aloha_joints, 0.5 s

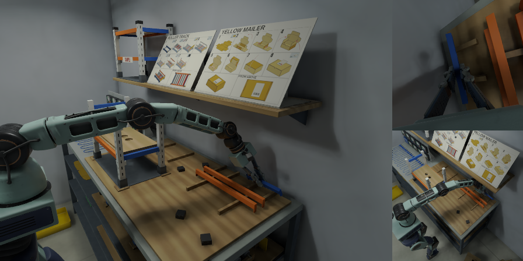R joints 14 75 1 37 -24 37 -82, 835 -259 60, 46 -35 -82, -87 1 -50, 13. Torso joints 408. Base. Camera 70 -777 568, 59 75 -30, 79 -62 1
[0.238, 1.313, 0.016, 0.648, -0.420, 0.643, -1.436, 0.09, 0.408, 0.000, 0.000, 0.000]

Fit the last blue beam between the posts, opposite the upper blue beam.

[-0.071, 0.947, -0.313, 1.306, -0.459, 0.449, -0.967, 0.00, 0.407, 0.000, 0.000, 0.000]
